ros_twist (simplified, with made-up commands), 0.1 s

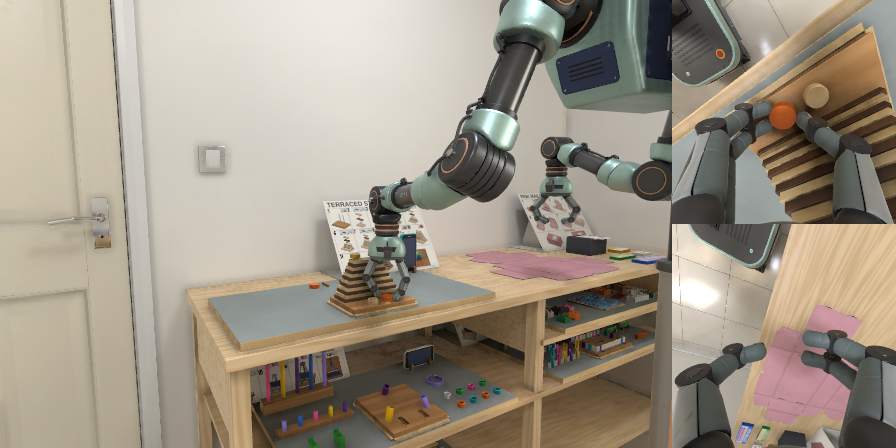R 422 -229 192, 0 0 -100, 87 50 0, 35, tips 0 -26 130, 12 26 131, -12 25 131. L 365 390 52, 0 1 -100, 48 88 1, 26, tips 0 22 145, 12 -22 146, -12 -20 146. Base. Camera -496 835 326, 93 -34 -10, -34 -94 -2

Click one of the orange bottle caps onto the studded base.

right_twist: {linear: {x: 0.000, y: 0.000, z: 0.000}, angular: {x: 0.00, y: 0.00, z: 0.00}}
right_gripper: {position: 0.035}
right_thumb: {thumb_x: 0.000, thumb_y: 0.000, thumb_z: 0.000}
right_index: {index_x: 0.000, index_y: 0.000, index_z: 0.000}
right_middle: {middle_x: 0.000, middle_y: 0.000, middle_z: 0.000}
left_twist: {linear: {x: 0.000, y: 0.000, z: 0.000}, angular: {x: 0.00, y: 0.00, z: 0.00}}
left_gripper: {position: 0.034}
left_thumb: {thumb_x: 0.000, thumb_y: 0.011, thumb_z: -0.001}
left_index: {index_x: 0.000, index_y: -0.014, index_z: -0.001}
left_middle: {middle_x: 0.000, middle_y: 0.000, middle_z: 0.000}
cmd_vel: {linear: {x: 0.000, y: 0.000}, angular: {z: 0.00}}
